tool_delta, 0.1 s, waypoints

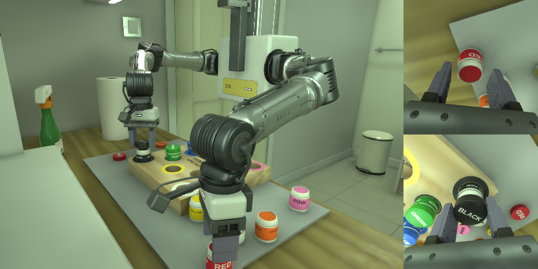R -178 258 768, 0 100 -3, -100 0 5, 45. L 31 295 369, 0 100 0, -18 0 98, 55. Base. Camera 366, 0 29 96, 100 -1 0

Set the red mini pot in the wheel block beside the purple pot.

R499500522500500500490 L500500526 B500500500
